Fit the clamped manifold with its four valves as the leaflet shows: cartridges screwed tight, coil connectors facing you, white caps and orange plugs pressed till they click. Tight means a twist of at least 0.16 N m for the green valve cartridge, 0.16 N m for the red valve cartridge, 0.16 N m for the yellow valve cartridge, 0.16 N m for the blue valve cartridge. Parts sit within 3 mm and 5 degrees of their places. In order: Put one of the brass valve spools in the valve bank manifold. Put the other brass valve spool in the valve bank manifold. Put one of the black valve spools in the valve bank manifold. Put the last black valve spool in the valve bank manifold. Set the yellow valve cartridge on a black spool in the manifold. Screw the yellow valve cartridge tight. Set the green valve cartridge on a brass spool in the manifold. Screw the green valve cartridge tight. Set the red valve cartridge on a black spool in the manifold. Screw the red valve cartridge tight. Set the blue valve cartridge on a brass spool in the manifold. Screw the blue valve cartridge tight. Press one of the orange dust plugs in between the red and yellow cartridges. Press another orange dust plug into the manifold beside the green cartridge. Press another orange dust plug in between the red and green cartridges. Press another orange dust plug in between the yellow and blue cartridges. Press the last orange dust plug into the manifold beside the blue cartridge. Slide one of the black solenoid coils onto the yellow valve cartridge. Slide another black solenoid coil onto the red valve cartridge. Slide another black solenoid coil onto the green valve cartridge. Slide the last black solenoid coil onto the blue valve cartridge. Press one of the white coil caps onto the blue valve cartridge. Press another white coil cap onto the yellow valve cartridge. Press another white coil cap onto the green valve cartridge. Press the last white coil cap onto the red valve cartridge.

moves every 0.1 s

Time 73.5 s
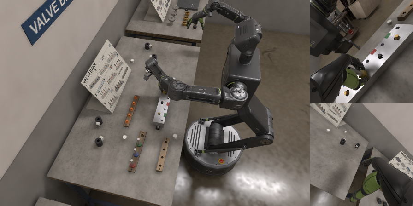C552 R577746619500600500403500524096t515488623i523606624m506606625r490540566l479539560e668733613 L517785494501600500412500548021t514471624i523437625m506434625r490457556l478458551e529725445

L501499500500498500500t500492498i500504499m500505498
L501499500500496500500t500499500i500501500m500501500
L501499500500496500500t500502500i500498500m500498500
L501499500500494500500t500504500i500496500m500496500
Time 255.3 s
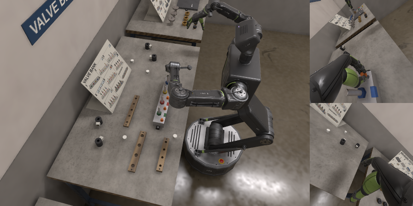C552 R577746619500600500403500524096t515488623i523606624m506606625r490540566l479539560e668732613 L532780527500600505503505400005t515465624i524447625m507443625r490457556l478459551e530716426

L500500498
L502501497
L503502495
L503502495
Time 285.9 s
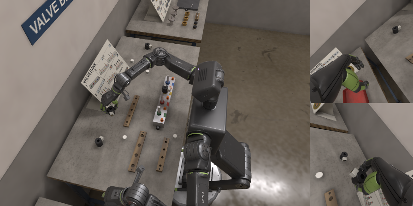C552 R439761441499600500410500456032t515522624i524568625m506569625r490542556l478542551e509720511 L460747314500600500597500476044t515483624i524423625m506424625r490460566l478461560e539740280

R556495519500476499500e532503538
R555495522500476499500
R554495524500475500500
R554495525500475500500
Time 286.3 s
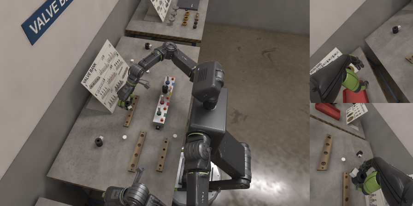C552 R463759450499600501431500427032t515522624i524568625m506569625r490542556l478542551e525723527 L460747314500600500597500476044t515483624i524423625m506424625r490460566l478461560e539741280

R553496525500476499500
R554496525500476499500
R554495525499476499500e541505521
R554495526500477499500e543503519
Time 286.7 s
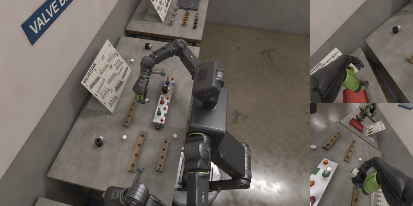C552 R486757460499600500461500408032t515522624i524568625m506569625r490542556l478542551e542726538 L460747314500600500597500477044t515483624i524423625m506424625r490460566l478461560e539740280

R554496526500479499500e543503515
R552497524500482499500e543503512
R547498522500485499500
R533503516500490499500
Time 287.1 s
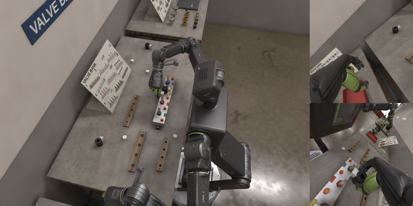C552 R508756470499600500488500401032t515522624i524568625m506569625r490542556l478542551e561727543 L460747314500600500597500476044t515483624i524423625m506424625r490460566l478461560e539740280

R518508509500494498500
R507506505
R502502502
hold
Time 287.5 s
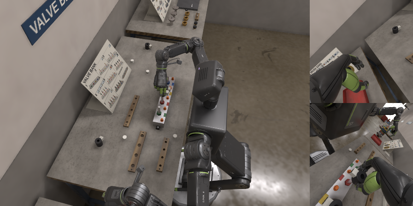C552 R513758473500600500493500400032t515522624i524568625m506569625r490542556l478542551e566728544 L460747314500600500597500477044t515483624i524423625m506424625r490460566l478461560e539740280

Rt501523494r500501500
hold
hold
R499500500
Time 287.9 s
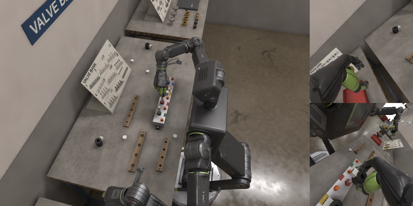C552 R513759472500600500493500400032t514522624i524568625m506569625r490543556l478542551e566728544 L460747314500600500597500476044t515483624i524423625m506424625r490460566l478461560e539740280

R499501500
hold
hold
hold
R500500501
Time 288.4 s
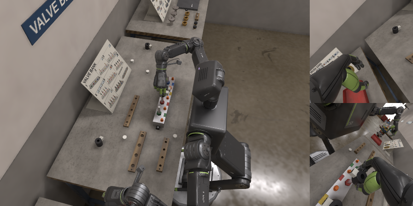C552 R513759472500600500493500400032t514522624i524568625m506569625r490543556l478542551e566728544 L460747314500600500597500476044t515483624i524423625m506424625r490460566l478461560e539740280

R501501503499501500500
R502502503498501499500
R502502502
R500502501
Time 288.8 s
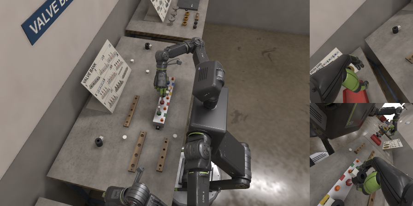C552 R513760473501600499492499400032t514522624i524568625m506569625r490543556l478542551e568728544 L460747314500600500597500476044t515483624i524423625m506424625r490460566l478461560e539740280

R499502500
R499503499
R500504500
R501503501
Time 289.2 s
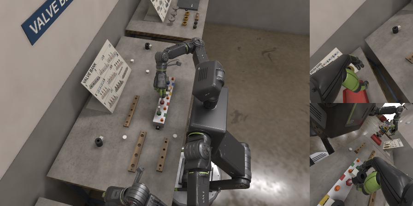C552 R513762473501600499492499400032t514522624i524568625m506569625r490543556l478542551e567729544 L460747314500600500597500476044t515483624i524423625m506424625r490460566l478461560e539740280

hold
hold
R500504501
R500510501
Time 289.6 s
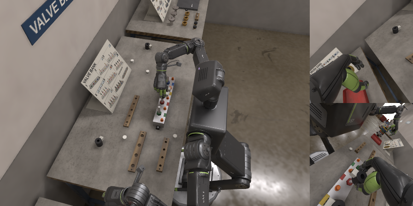C552 R513764473501600499492499400032t514522624i524568625m506569625r490543556l478542551e568729544 L460747314500600500597500476044t515483624i524423625m506424625r490460566l478461560e539740280

R501517501
R501521500
R501522501t504523494
R501521501
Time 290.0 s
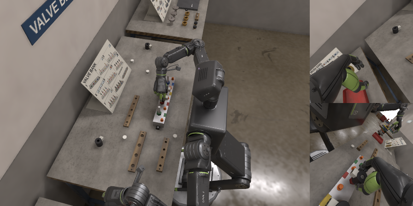C552 R513773473501600498492498400032t513522624i524568625m506570625r490543556l478542551e569731544 L460747314500600500597500477044t515483624i524423625m506424625r490460566l478461560e539740280

R501516501
R501510501
hold
hold
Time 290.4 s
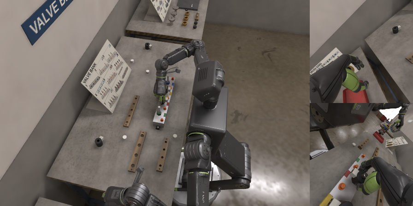C552 R513777473501600498492498400032t514522624i524568625m506570625r490543556l478542551e569732544 L460747314500600500597500477044t515483624i524423625m506424625r490460566l478461560e539740280

hold
R501501501t503517496i498491498m500492497 L496502511t500506500i500494500m500494500
R501502501t501506499i499497499m500497499 L490507523t500508500i500492500m500492500
Rt500499500i500501500m500501500 L483512537500501500500
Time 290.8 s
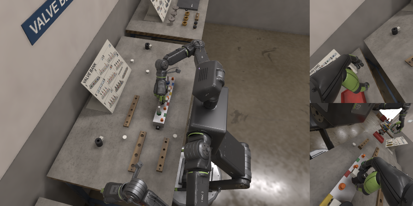C552 R513777473501600498492499400033t513521624i523569625m505570625r490543556l478542551e570733544 L457749321500600500597500476056t515489625i524417625m506417625r490460566l478461560e537738280

Rt500497500i501503500m500503500 L477516548
Rt500495500i501505500m500505500 L474517555500501501500
R500498501t501489500i500513500m500511500r500498503l500499504 L474518557500501501500
R500489500t501493500i500510500r500497504l500499503 L474518556500502501500
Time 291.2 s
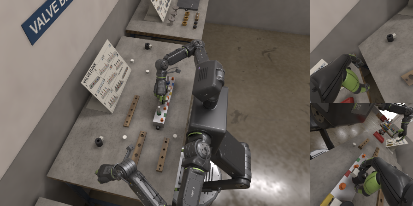C552 R513777473501600498492499400050t514513624i524578626m506579625r490542558l478541553e570733544 L446758344500600500597500475060t515491624i524415625m506416625r490460566l478461560e523727283

R500478501500501500500t501496500m501505500r500498506l501498506 L474518555
R500465507500508500500t501500500l500500503 L474519555501501501500e452472527
R501458515500516500500l500500503 L474519556501501501500
R503466528500523500500r500500502l500500502 L475517556500501501500
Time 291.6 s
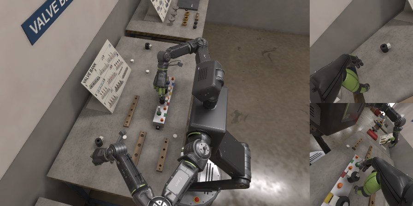C552 R513762477501600499476499403054t515512624i524581625m506581625r490541563l478540557e574729544 L435766368500600500596499473060t515491624i524415625m506416625r490460566l478461560e502715294

R504478539500527500500r500500502 L476518556500502500500
R503485544500529500500r500500502 L475517557
R503487543501530500500r500500502l501500501 L474518556501501501500e461495549
R503488542501531500500 L476518552
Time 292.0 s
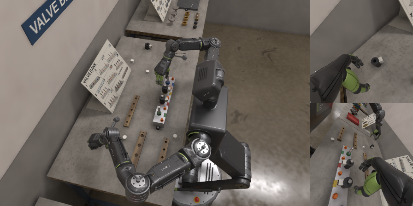C552 R514756496500600499436499423054t515512624i524581625m506581625r490540565l478540559e593727542 L424775392501600499596499470060t515491624i524415625m506416625r490460566l478461560e483712314

R503489540501531500500e532501491 L479517545501501501500
R502488539501531500500l500499501e526502491 L485515531
R502488539501531500500e521502492 L491513516
R503488539501531500500 L497507505
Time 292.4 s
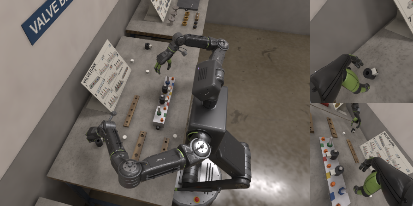C552 R515751514500600499408499461054t515512624i524581625m506581625r490540566l478539560e605727538 L419782404501600500595499470060t515491624i524415625m506416625r490460566l478461560e475714328

R504487539501530500500 L500502500
R503487540501529500500
R503488542501529500500
R503489542500526500500
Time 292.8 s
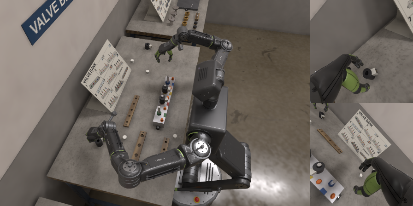C552 R516746533500600500400500504054t515512624i524581625m506581625r490540566l478539560e610726535 L419782404500600500595500470060t515491624i524415625m506416625r490460566l478461560e475715329

R502490540500522500500
R502497530501515500500
R501503517501508500500
R501503506
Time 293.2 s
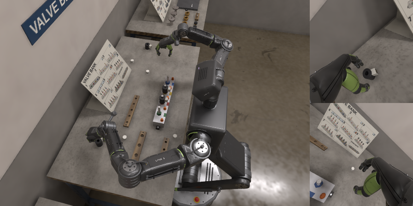C552 R516746544500600499403500524054t515512624i524581625m506581625r490540566l478539560e611725535 L419782404500600500595500470060t515491624i524415625m506416625r490460566l478461560e475715329

R501500500501501500500
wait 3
R500499499
hold
L501498498
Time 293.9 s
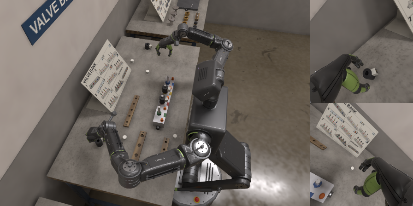C552 R516746544500600500403500524054t515512624i524581625m506581625r490540566l478539560e611725535 L419782404500600500595500470060t515491624i524415625m506416625r490460566l478461560e475715329

hold
hold
hold
L498505501t500494500i500505500m500505500
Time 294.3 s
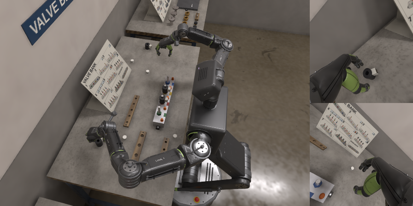C552 R516746544500600500403500524054t515512624i524581625m506581625r490540566l478539560e611725535 L419782404500600500595500470060t515491624i524416625m506416625r490460566l478461560e475714329

L496512502
L496520503t500494500i500505500m500505500
L497524503t500496500i500505500m500505500
L498521501500500501500t500496500i500505500m500505500
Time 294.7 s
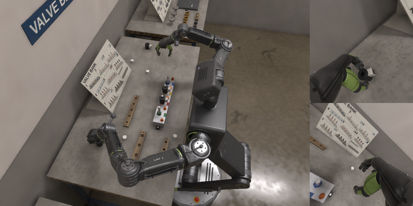C552 R516746544500600500403500524054t515512624i524581625m506581625r490540566l478539560e611725535 L417791405500600500595500470046t515484625i524422625m506423625r490460566l478461560e473719331

L499513499t500496500i500505500m500505500
L501505499t500496500i500505500m500504500
L501501499t500496500i500505500m500504500
Lt500496500i500505500m500504500
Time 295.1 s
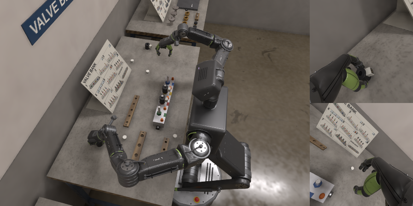C552 R516746544500600500403500524054t515512624i524581625m506581625r490540566l478539560e611725535 L417793405500600500595500470036t515479625i524429626m506428625r490460566l478461560e473721332

Lt500496500i500505500m500504500
Lt500495499i500502499m500501499
Lt501486497i499505498m500505498r500500498l501500498
Lt502478494i498509497m500509497r500500497
Lt502478494i498511498m500510497l501500497
Lt502478494i499512498m500511497r500500497
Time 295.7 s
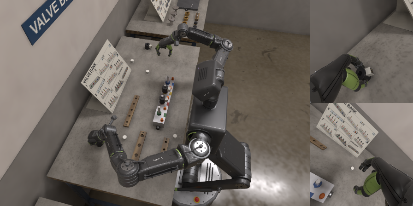C552 R516746544500600500403500524054t515512624i524581625m506581625r490540566l478539560e611725535 L417794405500600500595500470033t516477624i524429625m506429625r490460563l479461558e473721332

Lr500500497l500500498
L501497498r500500497l500500498
L503489497500502500500r500500497l500500498
L506479494500506500500e506486489
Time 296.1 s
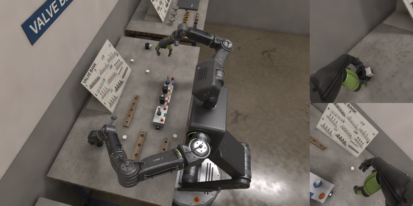C552 R516746544500600500403500524054t515512624i524581625m506581625r490540566l478539560e611725535 L417792405500600500595500469032t516477624i524430625m507429625r490460560l479461555e473720331

Re498503501 L514471487500516500500r500499497l500499498
L522469481500527500500
L525471479500533500500
L524474480500535500500r500499499l500499498
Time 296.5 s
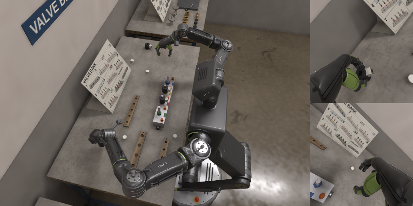C552 R516746544500600500403500524054t515512624i524581625m506581625r490540566l478539560e610726535 L425780398499600500579500438032t516477624i524430625m507429625r490459557l479460553e480715318

L523476481500536499500
L523477481500536499500
L522477481500537499500r499499499l500499499
L522477482500537499500
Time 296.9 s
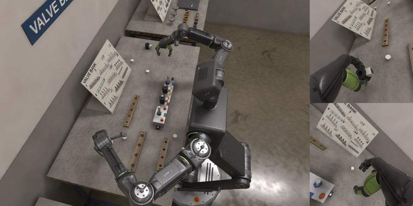C552 R516746544500600500403500524054t515512624i524581625m506581625r490540566l478539560e610726535 L435771390499600500536500407032t515477624i524430625m507429625r490458557l478458551e487718308

L523476482500536499500e505501494
L523477481500535499500e503498497
L523476480500533499500e502498498
L523477481500530499500e501499499
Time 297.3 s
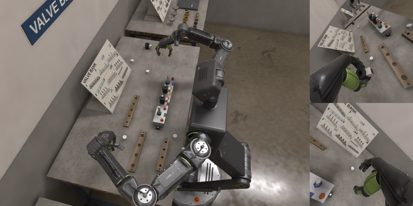C552 R516746544500600500403500524054t515512624i524581625m506581625r490540566l478539560e611726535 L444761382499600500486500401032t516477624i524430625m507429625r490458556l478458551e489718305

L518481485500523499500e501496500
L512487489500514499500
L506493494499507499500
hold
